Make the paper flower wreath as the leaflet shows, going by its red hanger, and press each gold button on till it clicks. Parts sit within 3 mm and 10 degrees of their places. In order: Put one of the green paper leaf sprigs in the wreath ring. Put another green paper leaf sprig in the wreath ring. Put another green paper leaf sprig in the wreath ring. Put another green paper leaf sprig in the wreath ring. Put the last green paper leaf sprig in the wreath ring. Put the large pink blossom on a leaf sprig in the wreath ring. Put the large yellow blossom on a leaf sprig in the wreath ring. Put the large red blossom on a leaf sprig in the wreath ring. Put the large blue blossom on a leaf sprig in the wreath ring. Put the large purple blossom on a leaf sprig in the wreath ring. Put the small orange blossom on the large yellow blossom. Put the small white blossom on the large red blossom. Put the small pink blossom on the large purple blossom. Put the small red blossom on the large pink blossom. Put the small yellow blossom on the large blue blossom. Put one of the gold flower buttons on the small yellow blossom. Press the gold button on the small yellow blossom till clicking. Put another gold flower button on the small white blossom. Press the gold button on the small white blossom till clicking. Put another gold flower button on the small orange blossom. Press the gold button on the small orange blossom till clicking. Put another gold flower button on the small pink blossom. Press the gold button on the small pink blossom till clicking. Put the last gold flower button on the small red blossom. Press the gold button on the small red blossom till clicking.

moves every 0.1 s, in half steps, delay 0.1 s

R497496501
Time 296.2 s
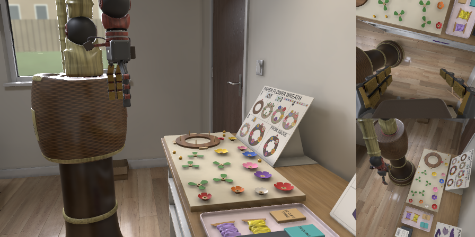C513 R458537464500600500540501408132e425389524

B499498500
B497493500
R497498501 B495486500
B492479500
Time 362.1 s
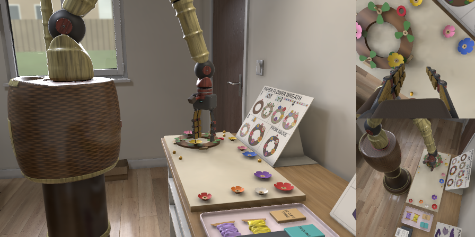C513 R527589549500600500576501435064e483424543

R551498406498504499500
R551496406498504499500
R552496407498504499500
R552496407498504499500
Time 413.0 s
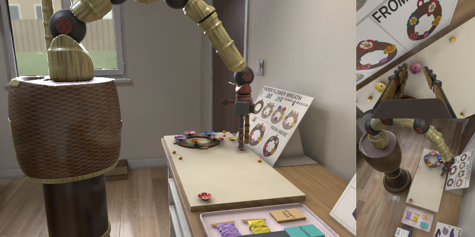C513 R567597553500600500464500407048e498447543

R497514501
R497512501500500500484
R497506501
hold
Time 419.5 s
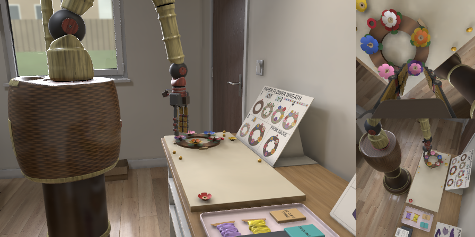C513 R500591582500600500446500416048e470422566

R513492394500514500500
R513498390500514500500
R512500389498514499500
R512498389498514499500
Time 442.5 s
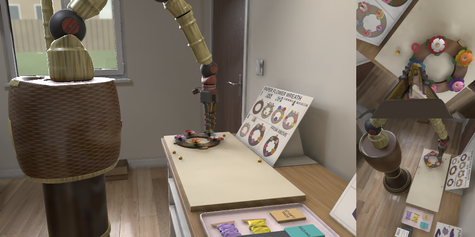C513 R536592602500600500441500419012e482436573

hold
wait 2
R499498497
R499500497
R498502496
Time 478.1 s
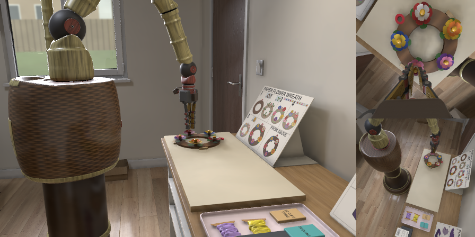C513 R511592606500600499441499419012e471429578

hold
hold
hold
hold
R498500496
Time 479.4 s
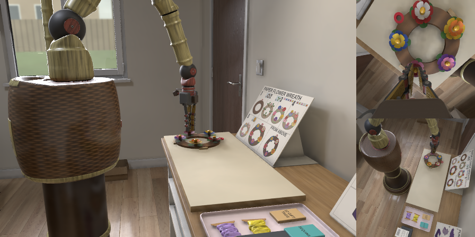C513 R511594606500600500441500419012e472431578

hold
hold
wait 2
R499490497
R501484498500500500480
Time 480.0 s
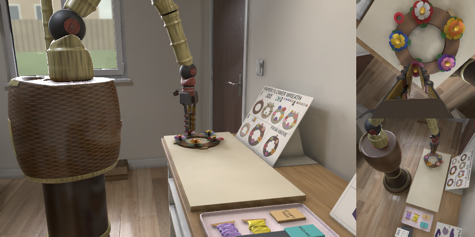C513 R511594606500600500441500419019e472431578

hold
R498494499
hold
hold
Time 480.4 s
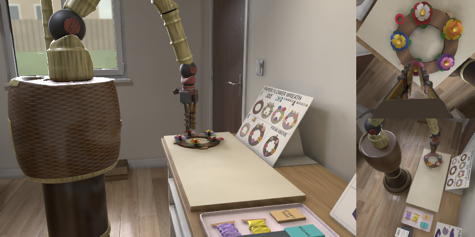C513 R511592606500600500441500419014e471429578

hold
hold
R499500497
R501502498
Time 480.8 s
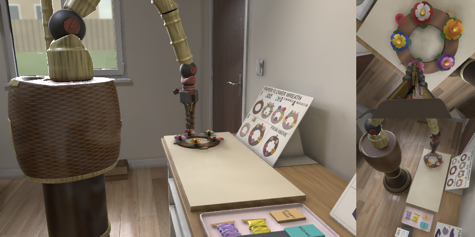C513 R511592606500600500441500419000e471429578

R500504500
R500504500
R498506499
R499510497
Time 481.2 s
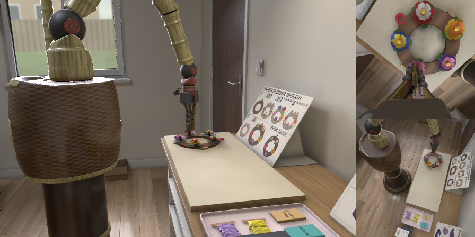C513 R512593606500600500441500419000e472430579

hold
hold
R499506497
R499496497
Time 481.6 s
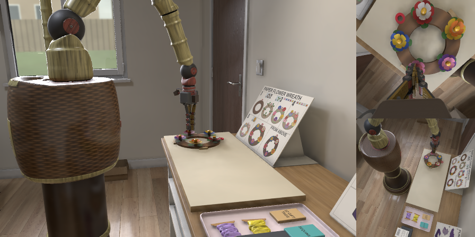C513 R512593606500600500441500419000e472431579

R499482497501500498540
R497454498501500498540
R492428494500500500540
R483412486500500500540
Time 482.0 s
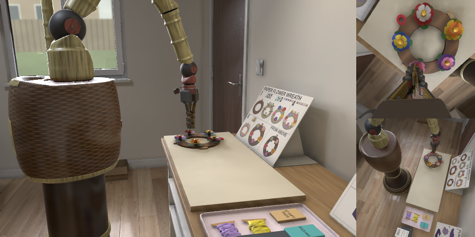C513 R512590607500600500441500419000e470427578

R472412478500500500540
R458418469502500501540
R449428462501500503540
R447440461499500502540
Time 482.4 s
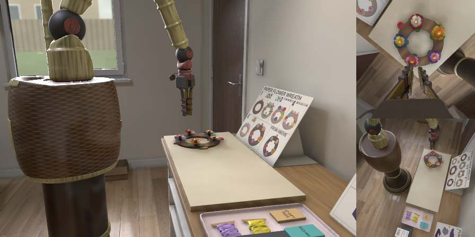C513 R506572603501600501441501419018e462412571

R453448465499500502533
R464462475
R477476484
R490488490
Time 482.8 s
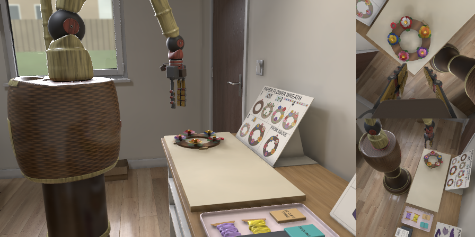C513 R496561596501600501441501420054e452401565

hold
hold
hold
hold
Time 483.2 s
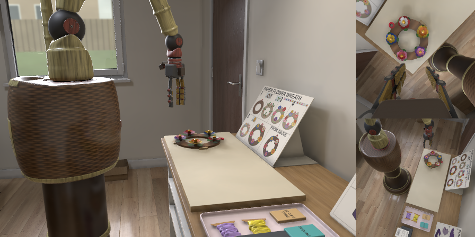C513 R495560595500600500441500420060e451400564

hold
hold
hold
hold
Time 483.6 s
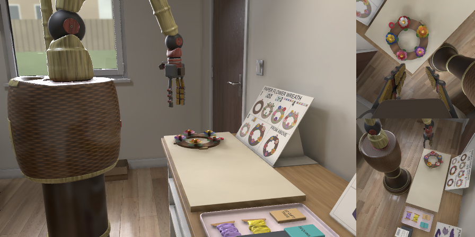C513 R495560595500600500441500420060e451400564

hold
hold
hold
hold
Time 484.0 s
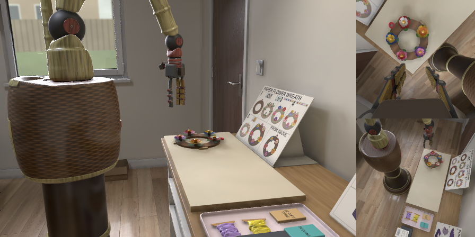C513 R495560595500600500441500420060e451400564

hold
hold
hold
hold
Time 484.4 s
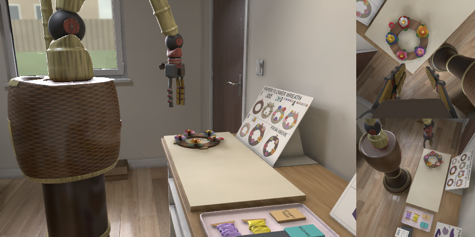C513 R495560595500600500441500420060e451400564

done
